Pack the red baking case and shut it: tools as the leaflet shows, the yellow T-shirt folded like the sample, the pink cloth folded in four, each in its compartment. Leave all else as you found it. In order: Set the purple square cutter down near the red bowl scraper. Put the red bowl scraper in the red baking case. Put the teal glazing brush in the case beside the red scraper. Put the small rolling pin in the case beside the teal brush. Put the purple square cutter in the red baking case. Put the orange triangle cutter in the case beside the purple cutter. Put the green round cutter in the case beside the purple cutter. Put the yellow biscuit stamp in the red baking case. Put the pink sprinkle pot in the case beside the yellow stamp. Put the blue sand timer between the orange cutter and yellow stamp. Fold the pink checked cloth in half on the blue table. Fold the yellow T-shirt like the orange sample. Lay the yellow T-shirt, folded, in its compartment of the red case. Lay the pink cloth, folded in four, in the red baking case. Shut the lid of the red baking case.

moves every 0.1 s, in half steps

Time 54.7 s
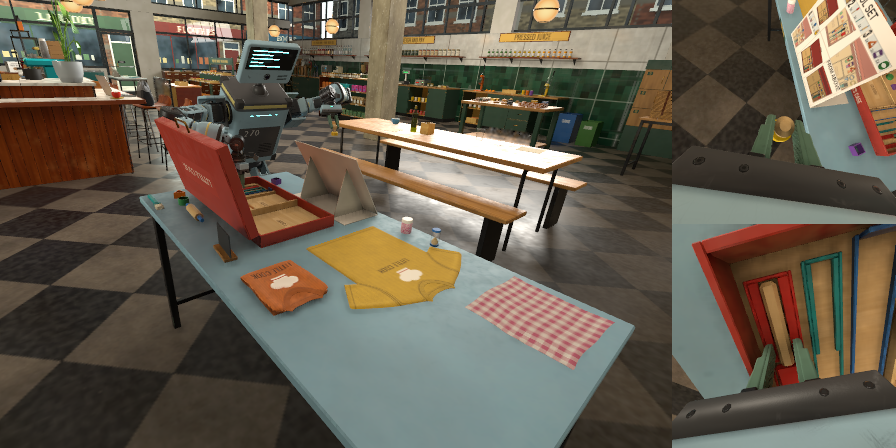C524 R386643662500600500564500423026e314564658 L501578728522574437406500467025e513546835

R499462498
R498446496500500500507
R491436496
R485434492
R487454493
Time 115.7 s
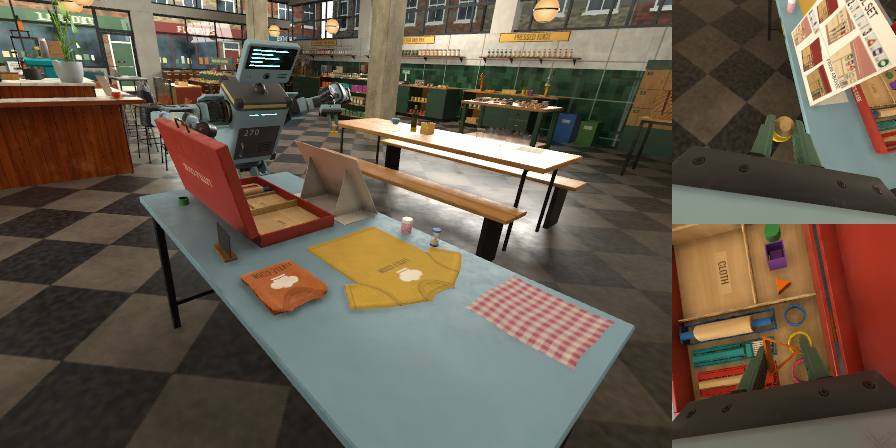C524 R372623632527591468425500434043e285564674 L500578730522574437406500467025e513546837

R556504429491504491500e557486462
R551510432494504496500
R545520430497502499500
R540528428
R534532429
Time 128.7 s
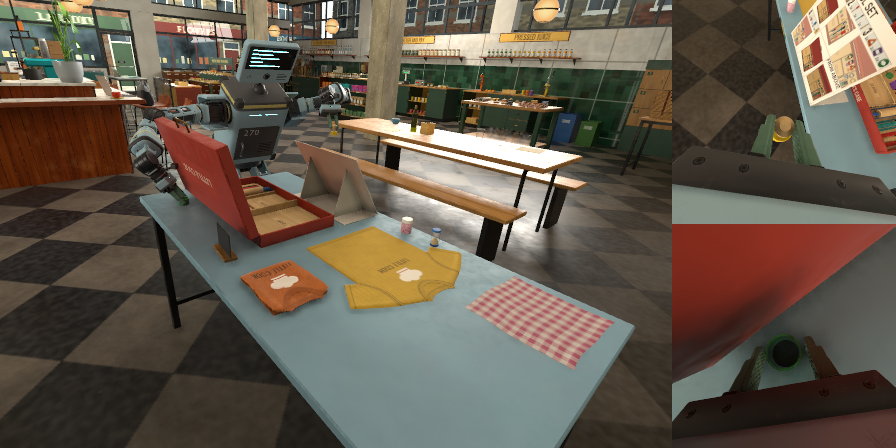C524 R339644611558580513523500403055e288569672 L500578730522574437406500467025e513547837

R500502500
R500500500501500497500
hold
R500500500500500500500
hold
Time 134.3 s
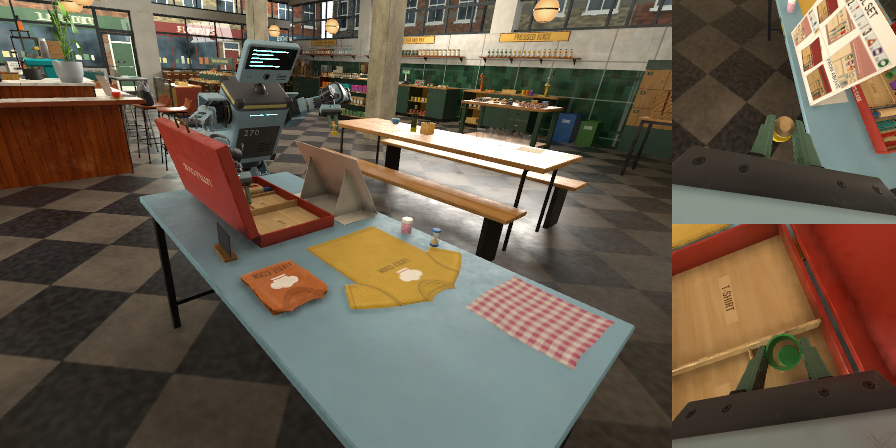C524 R410634580532580449415500447043e336576658 L500578730522574437406500467025e513546837

R497504499
R497508499
R497510499
R500512500e503498501
R500512500
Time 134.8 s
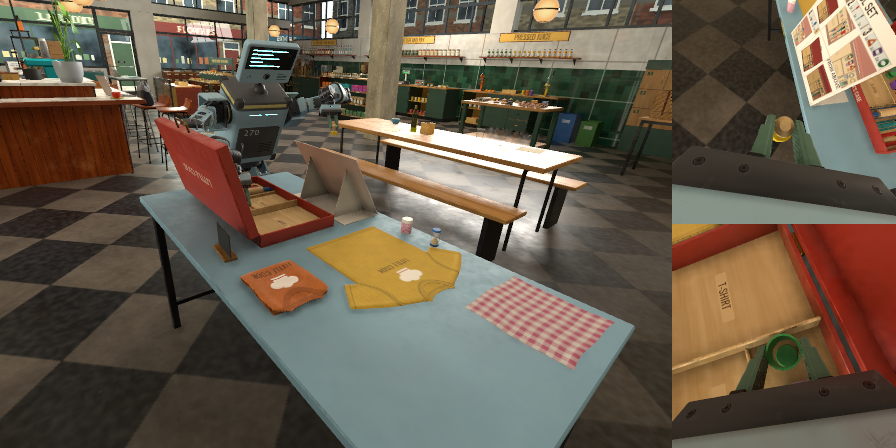C524 R410637580532580449415500447043e337576658 L500578730522574437406500467025e513546837

R500510500
R500512500
R500512500
R500510500
R498508501
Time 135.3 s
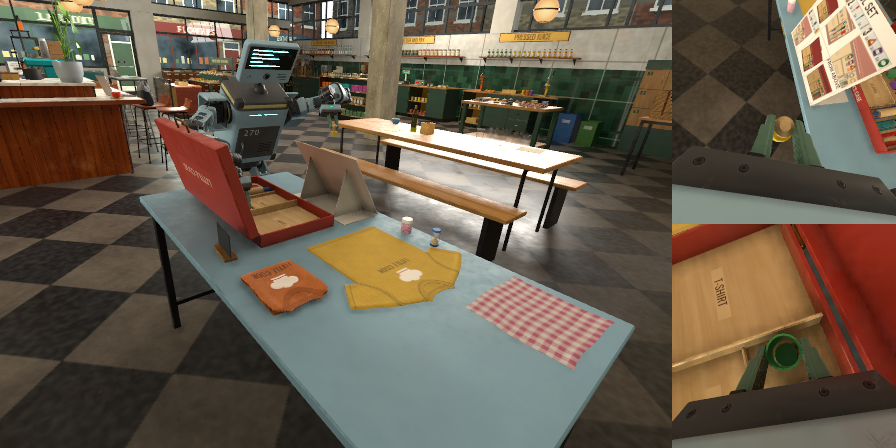C524 R410640580532580449415500447043e337578658 L500578730522574437406500467025e513546837

R498508501
R500510500
R500510500
R499510498
R500508500
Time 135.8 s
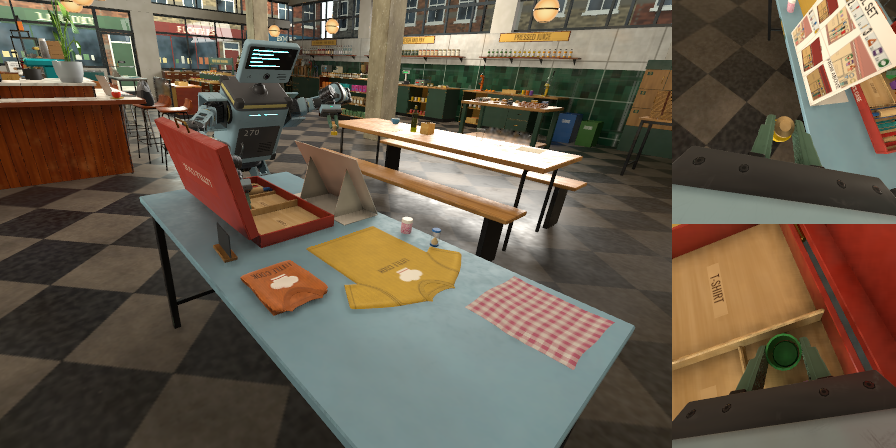C524 R410642580532580449415500447043e338579658 L500578730522574437406500467025e513546837

R500506500
R500508500
R500508500
R500506500
R500508500
R500502500
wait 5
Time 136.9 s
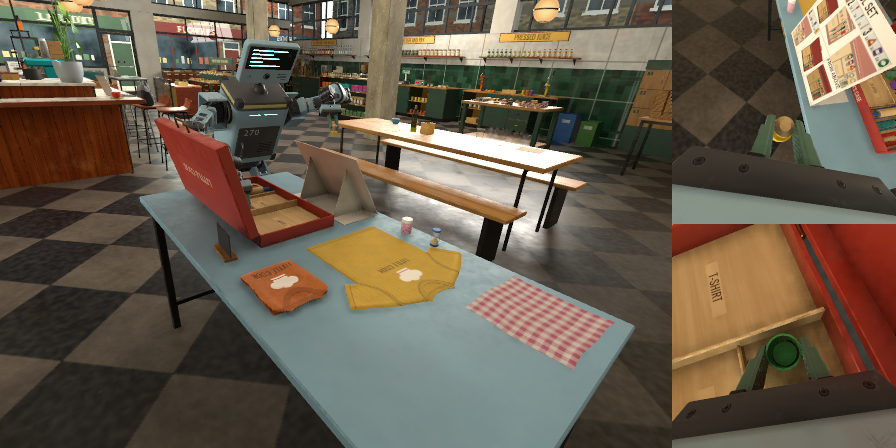C524 R410643580532580449415500447043e338580658 L500578730522574437406500467025e513546837

R500502500500500500510
hold
hold
R502498499
R500496500
R498488501
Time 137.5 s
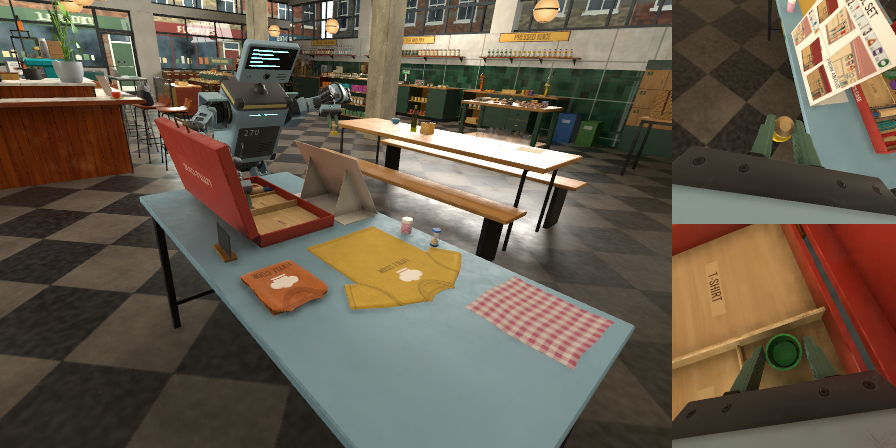C524 R410643580532580449415500447053e338580658 L500578730522574437406500467025e513546837

R496476504
R491458513
R486446521501500502503
R485448528503500501500
R483460533506500504503
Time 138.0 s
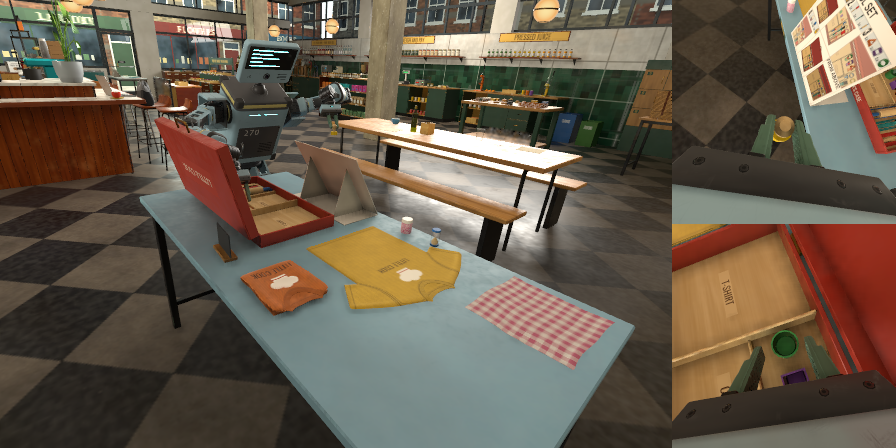C524 R407632584532580449415500447056e330574658 L500578730522574437405500467025e513546837

R478462545507498505500
R472458556510498506500e453468504
R464466563510498506500
R461480569510496506500
R457490571510496506500
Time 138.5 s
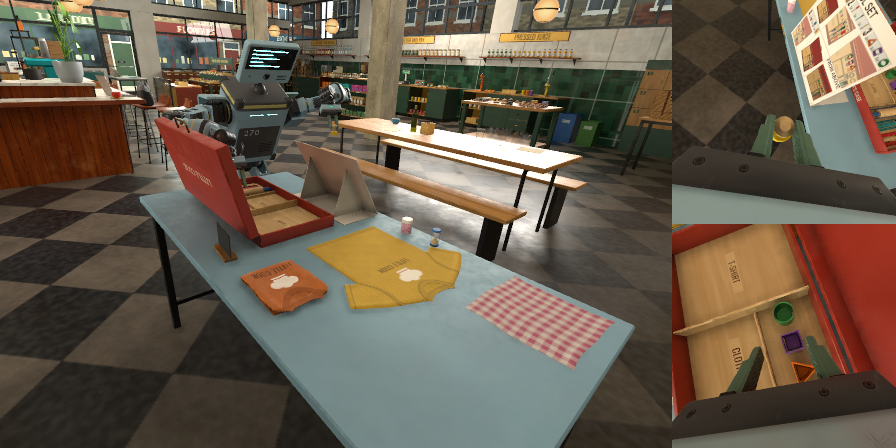C524 R399623600528585456416499445059e316568659 L500578730522574437405500467025e513546837

R455494572510496506500
R454496573510496506500
R453496575509496504500e444492522
R450496574509494504500e443490524
R448498575510494506500e442492527
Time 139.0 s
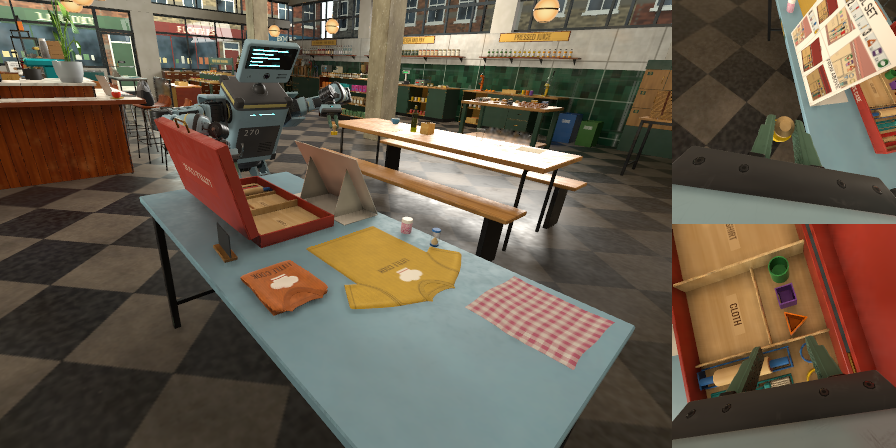C524 R386621620526590464419500442059e300566665 L500578730522574437405500467025e513546837

R446500574510496506500
R446496572507496505500
R444498571507496505500
R442498567510496506500
R438498565510496506500
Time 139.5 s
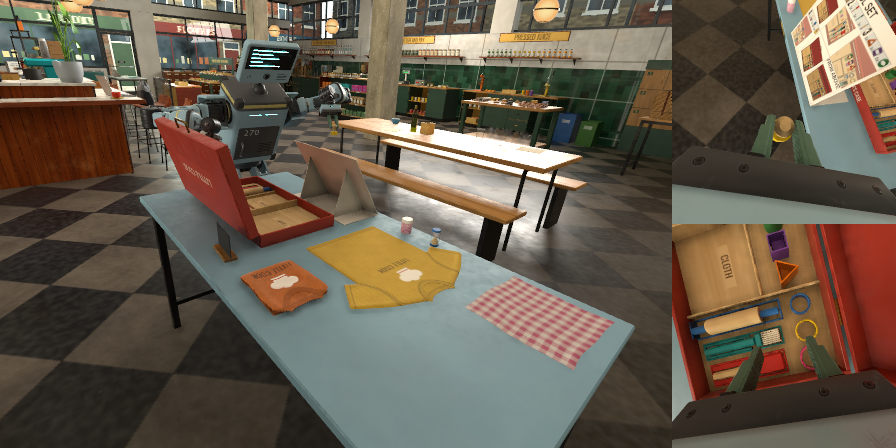C524 R371620640522593471421500439059e285566674 L500578730522574437405500467025e513546837

R435498562508494507500
R429496560508494507500
R425496556509496504500
R425496551509496504500
R427496546508496507500e448506566
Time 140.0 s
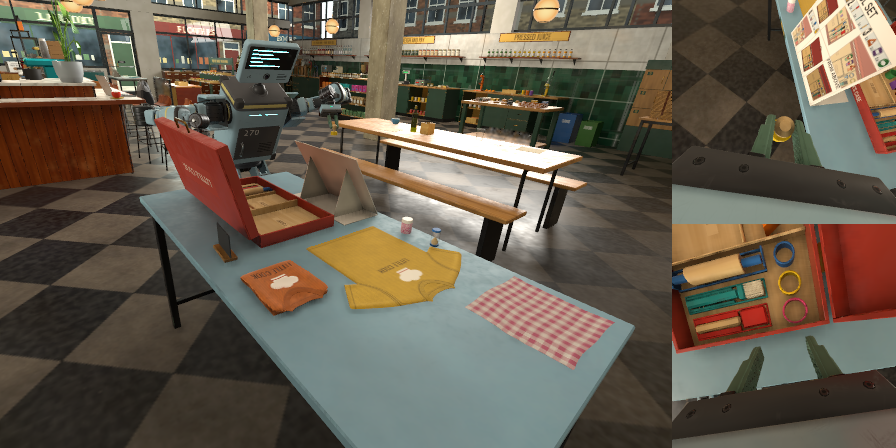C524 R352618656519596478424500435059e269566691 L500578730522574437405500467025e513546837

R427494537506496508500e455508567
R427488528506498504500e460512572
R423482516506500504500
R418480506504500504500
R432482498
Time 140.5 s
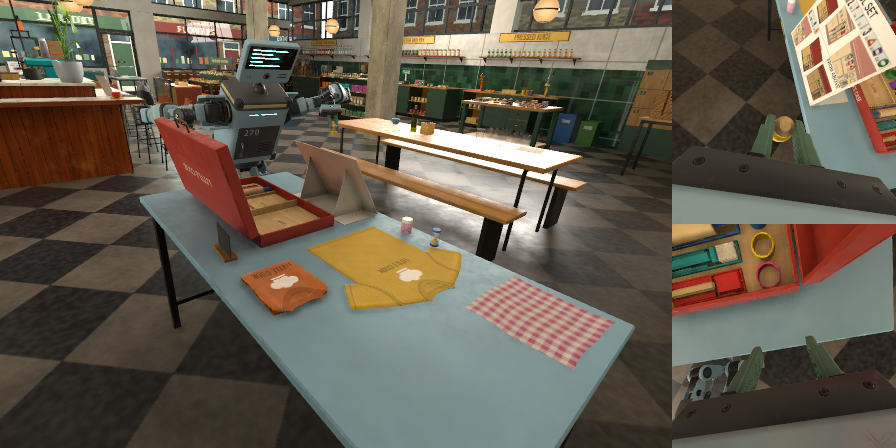C524 R331615662515598484425500433059e258568711 L500578730522574437405500467025e513546837

R451486496501500502500
R473492496
hold
hold
hold
hold
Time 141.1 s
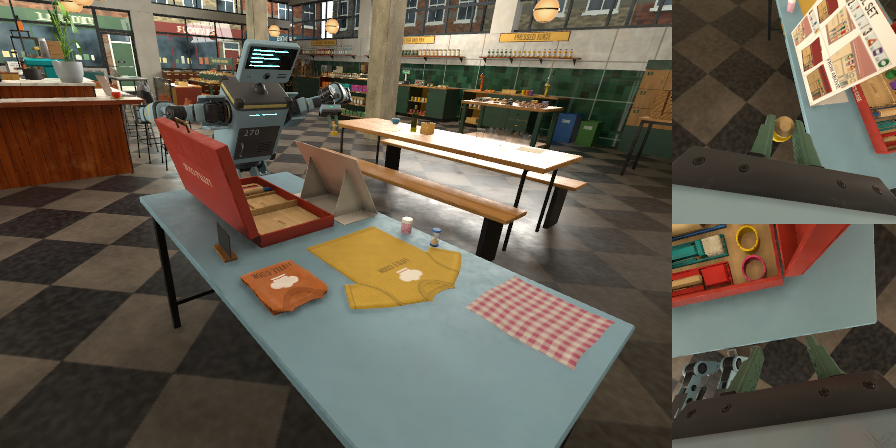C524 R324613662514598484425500433059e256569716 L500578730522574437406500467025e513546837

B500498500
B500493500
B500487500
B500482500
B499478500
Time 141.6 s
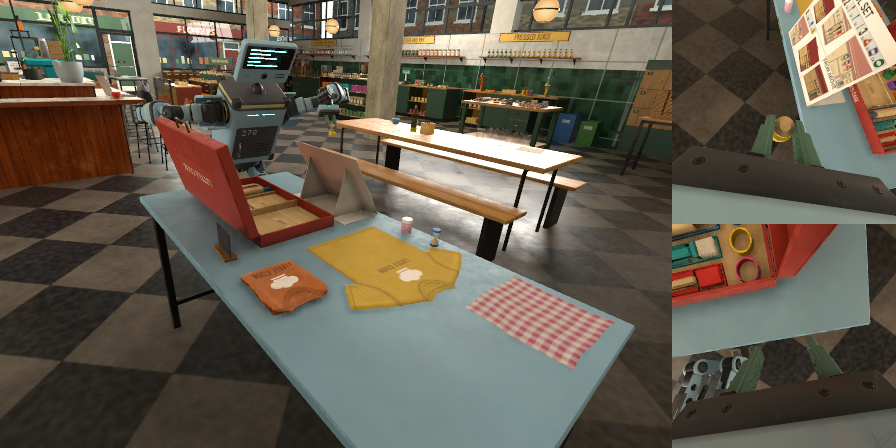C524 R320613659514598484425500433059e252569713 L496578727522574437405500467025e509546834

B499474500
B499471500
B500468500
B500465500
B499464500
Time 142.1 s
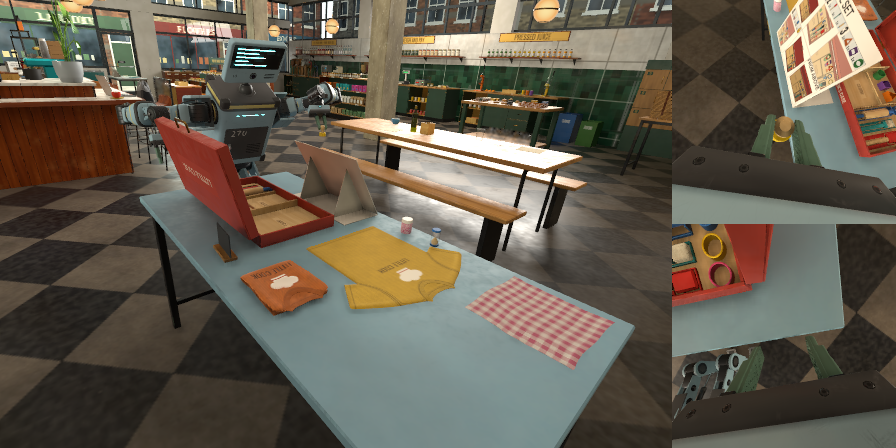C524 R309613650514598484425500433059e239569703 L485578718522574437406500467025e496546824

B499464500
B499465500
B499466500
B500468500
B500471500
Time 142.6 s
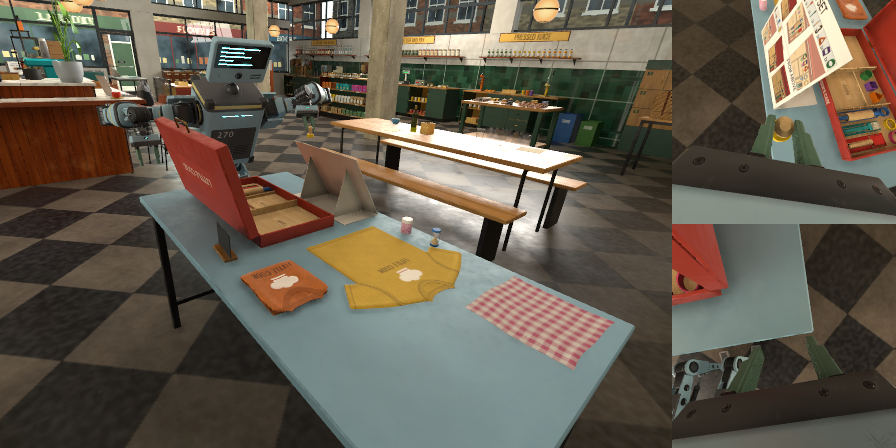C524 R292613637514598484425500433059e224569691 L468578705522574437406500467025e481546812

B500474500
B499478500
R501500502 B499483500
B500487500
B500492500
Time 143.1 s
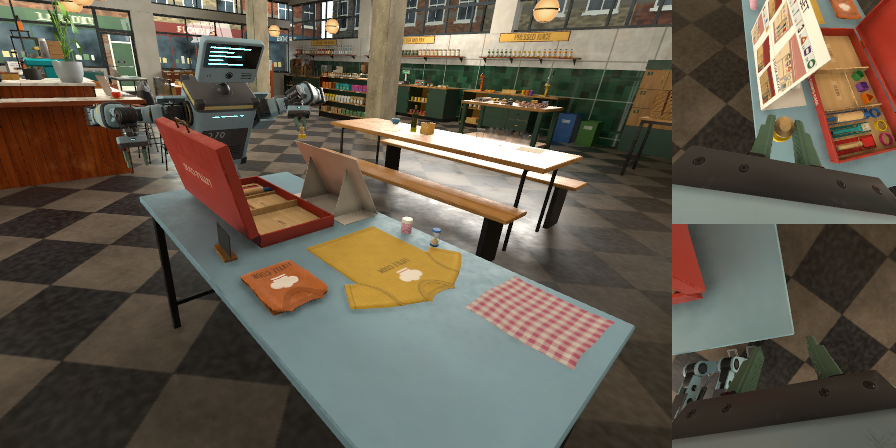C524 R283613630514598484425500433059e215569684 L459578698522574437406500467025e472546805

hold
hold
L486508489500502500500
L466516472500504500500
L449524456500506500500
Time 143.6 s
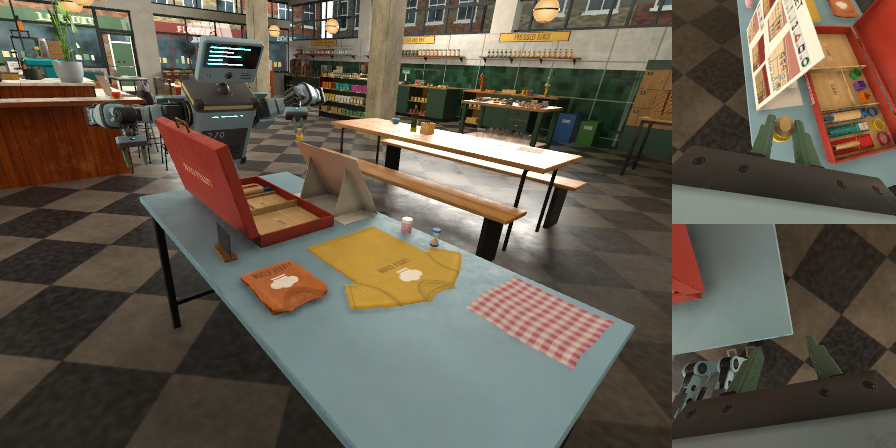C524 R283613630514598484425500433059e214569684 L455580695521574437405500469025e472545801

L439530450500508500500
L436532447501510502500e500484424
L433532446501510502500
L433530446500508500500
L433532446502508499500
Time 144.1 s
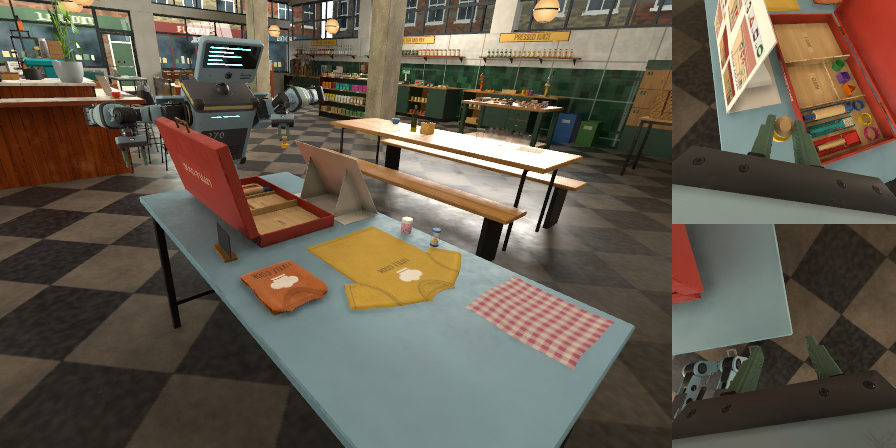C524 R282613630514598484425500433059e214569684 L439588682516575436403500476025e472542780

L433532446502510499500
L433530446501510502500e481498418
L433530446501510502500e477502420
L431530447500510500500e473506420
L432530449500508500500e469512421
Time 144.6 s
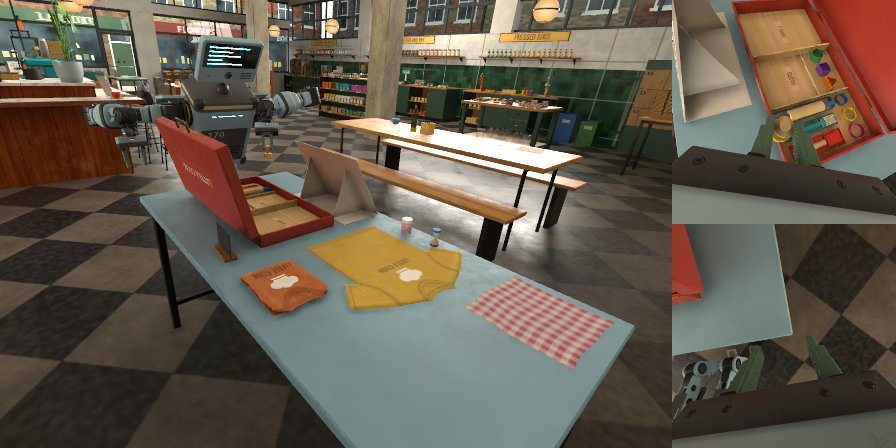C524 R282613630514598484425500433059e214568684 L419598666510576436401500485025e466543756

L434528448500508500500e467514425
L431530447501510502500e461512426
L431528447501510502500
L427528447500512500500
L421524446498514501500
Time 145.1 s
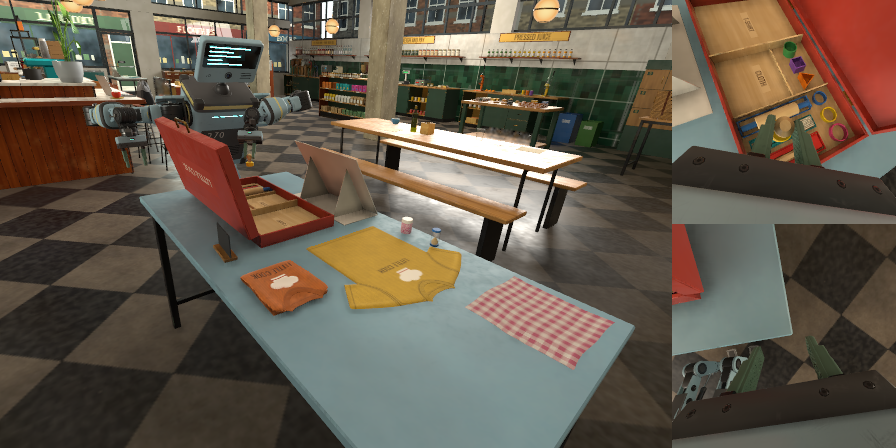C524 R282613630514598484425500433059e214569684 L400606651504577436400500494025e455547736

L419522445498514501500
L418520443500514500500
L417522446500516500500
L420524448500516500500
L430526455498514501500
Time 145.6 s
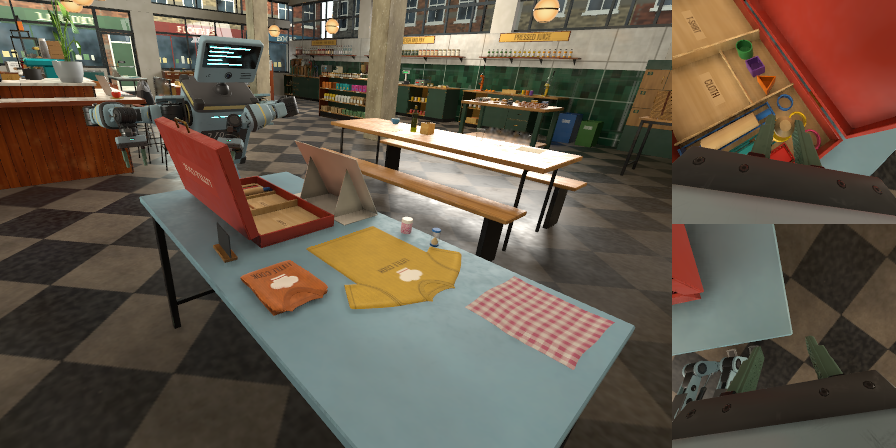C524 R282613630514598484425500433059e214569684 L377612636495577436400500508025e438553719

L439532459498514501500
L453544465500512500500
L470552471500508500500
L487550478
L496542484
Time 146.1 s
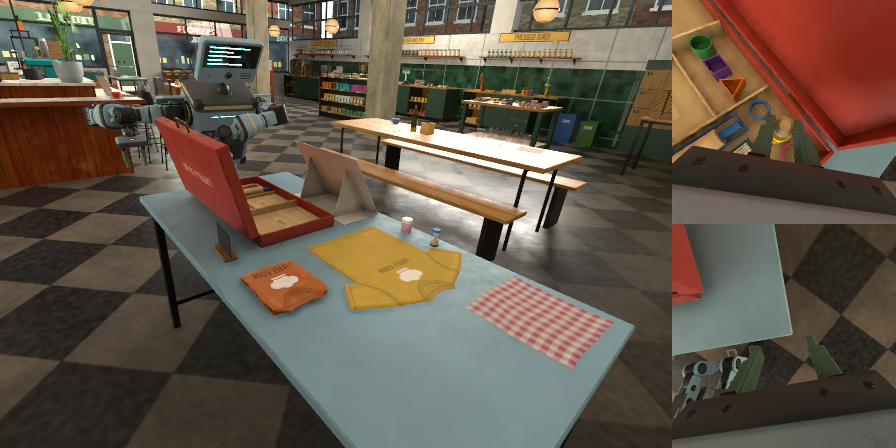C524 R282613630514598484425500433059e214569684 L366623627489577437401500517025e427563712

L500524491
hold
hold
hold
L503502501
L502508504
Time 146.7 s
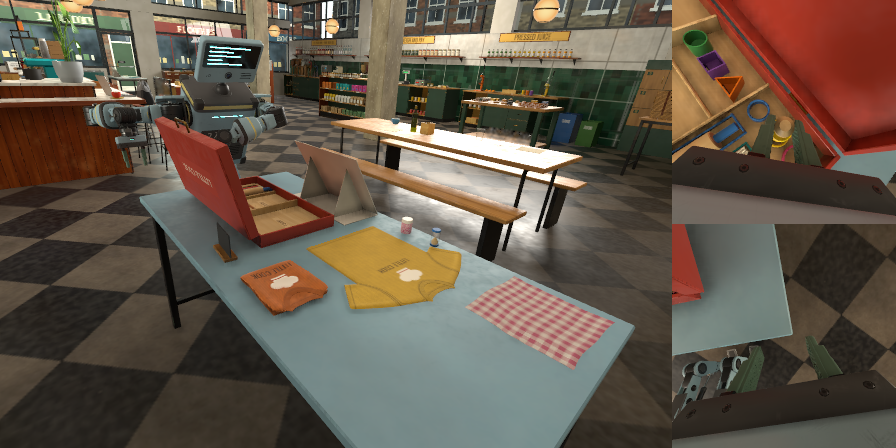C524 R282613630514598484425500433059e214569684 L366627626489576437401500517025e426565711

L502510504
L501510502
L500512500
L500512500
L500510500
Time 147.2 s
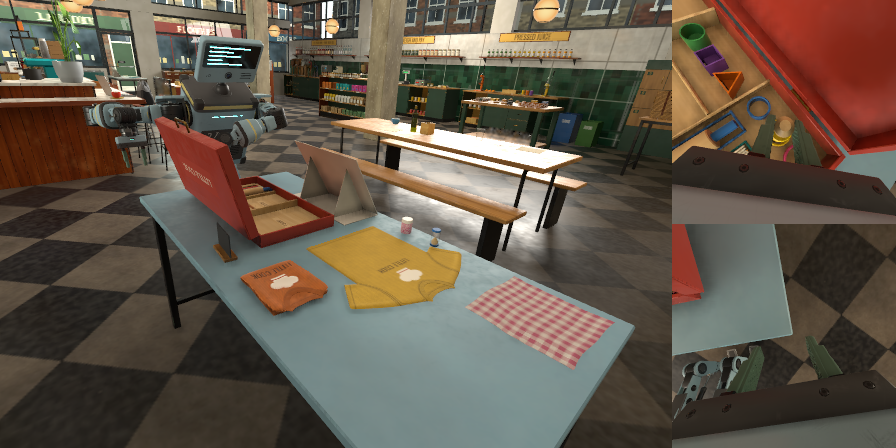C524 R282613630514598484425500433059e214569684 L366630626489577437401500517025e427567712

L500510500
L500512500
L500512500
L500512500
L500510500
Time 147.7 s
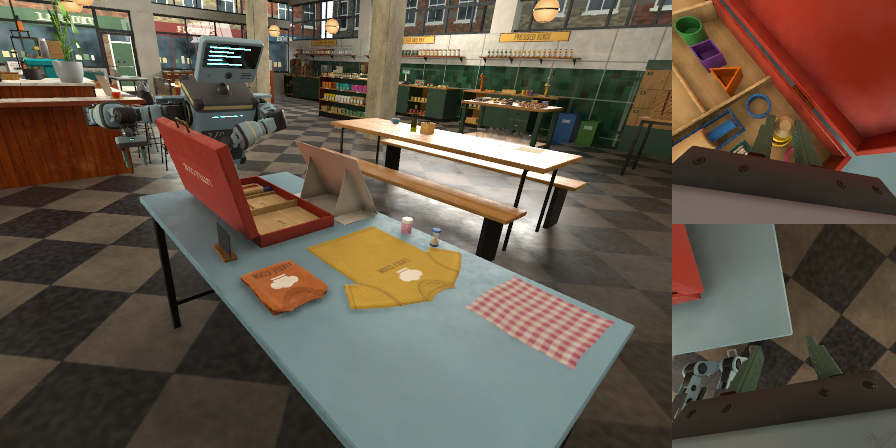C524 R282613630514598484425500433059e214569684 L366633626489577437401500517025e426569711

L500510500
L500510500
L500510500
L500508500
L500508500
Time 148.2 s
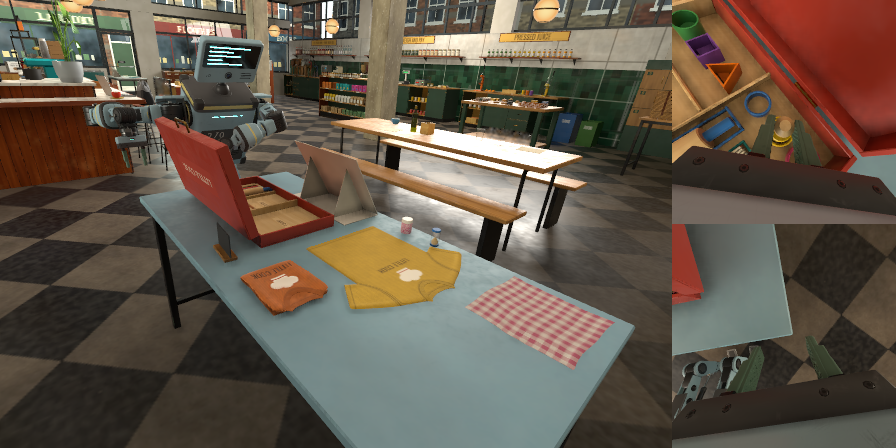C524 R282613630514598484425500433059e214569684 L366636626489576437401500517025e426570711

L501508502
L501508502
L500506500
L500508500
L500500500
hold
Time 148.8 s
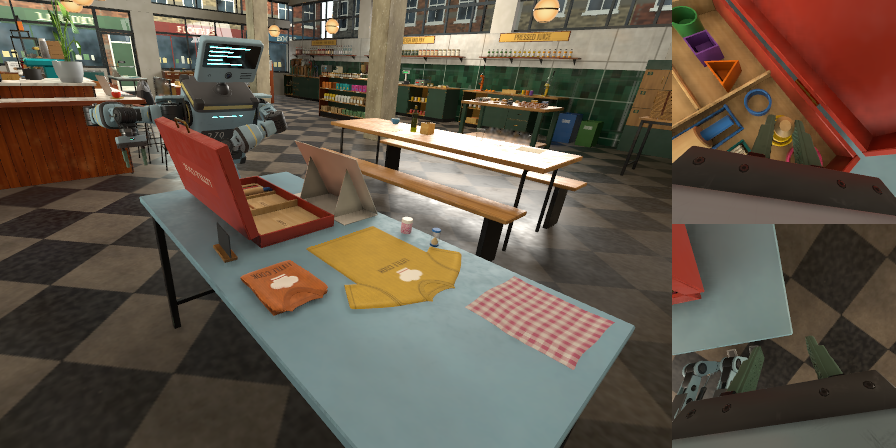C524 R282613630514598484425500433059e214569684 L366637626489576436401500517025e426571711

hold
hold
hold
hold
L499500498500500500515
hold
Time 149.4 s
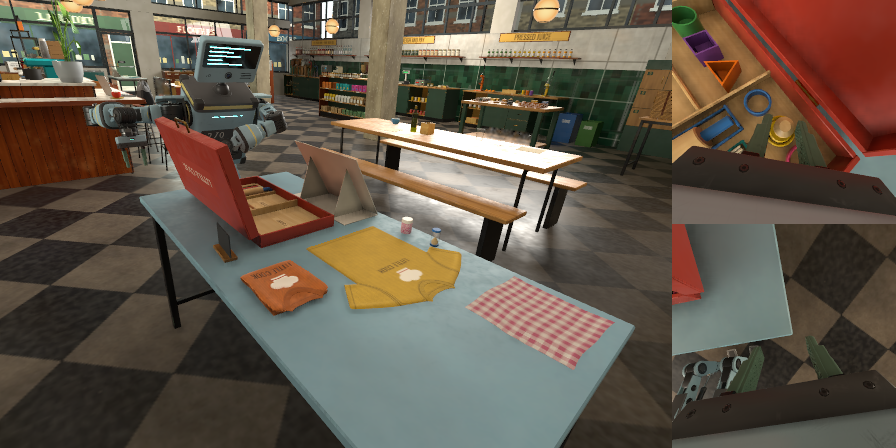C524 R282613630514598484425500433059e214569684 L366637626489576437401500517039e426571711

hold
hold
L501498502
L503484510
L505468518500500500507
L505454527
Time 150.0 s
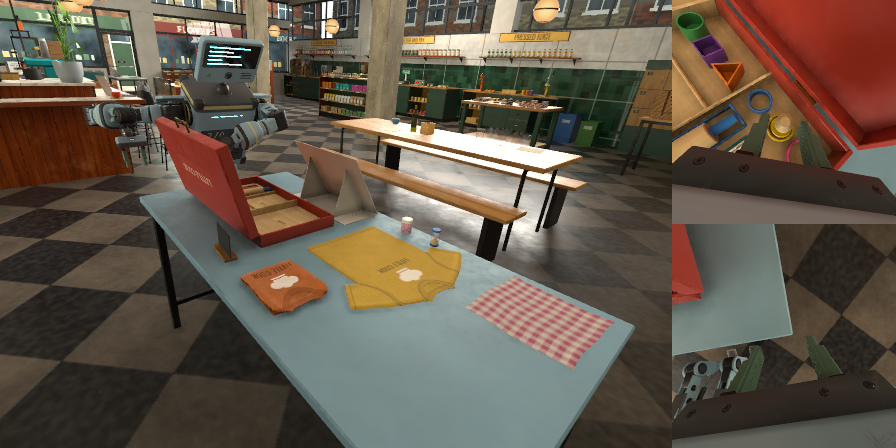C524 R282613630514598484425500433059e214569684 L367633629489576437401500517046e428569712

L505446533500500500507
L511454535503494501500
L517468538507488501500
L524468548509484500500
L533460562511478499505
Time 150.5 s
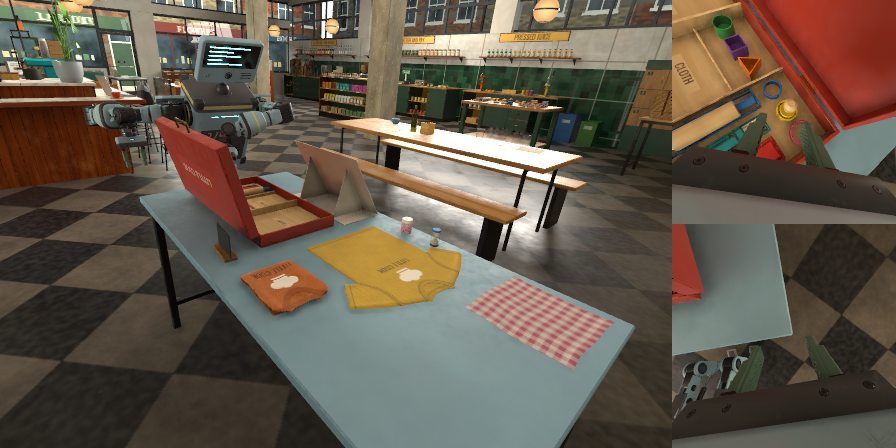C524 R282613630514598484425500433059e214569684 L372621641495579440400499507052e435560716

L536456567513476498500
L539460568513476500500
L540464567513476500500
L542466566513478500503
L544466565512478501500
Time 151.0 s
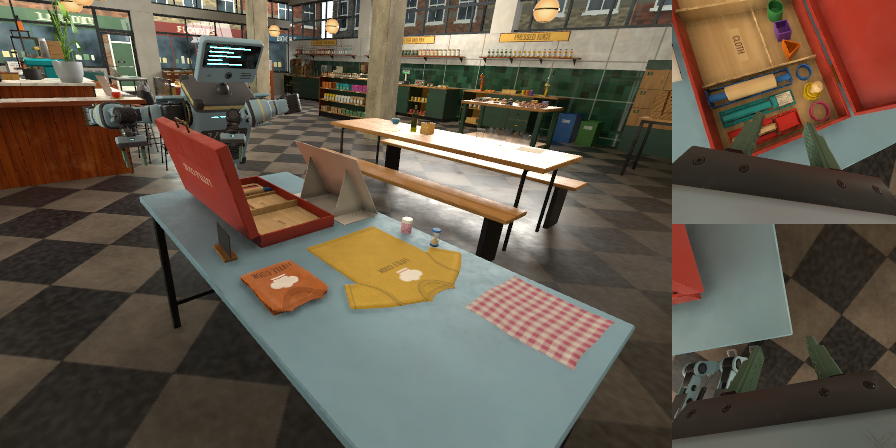C524 R282613630514598484425500433059e214569684 L383610659507586449401499485055e443549724

L545468567513476503500e530466537
L547470566513476503500e531468540
L547472566511478504500e537474546
L549474567511478504500e536478549
L549474567511478504504e535480552
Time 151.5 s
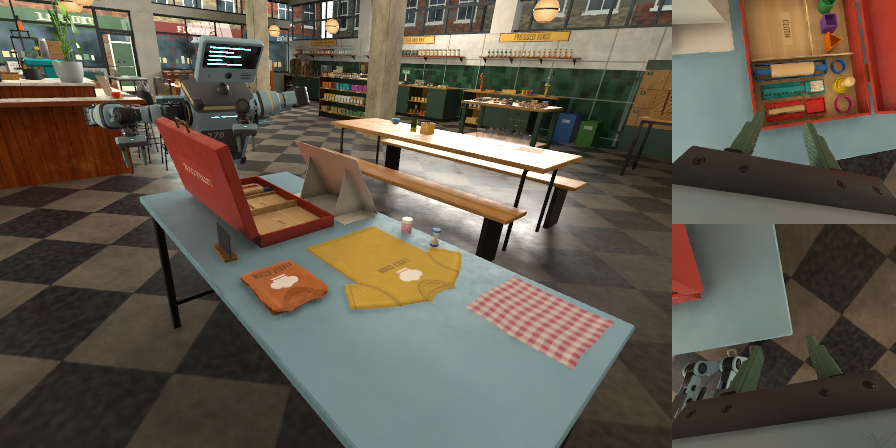C524 R282613630514598484425500433059e214569684 L396602678514591460407499464055e453542736

L549474567512478505500e535482556
L552476568512478505500e535484561
L556478566511478504500
L553482565511478504500
L542488553509482504500
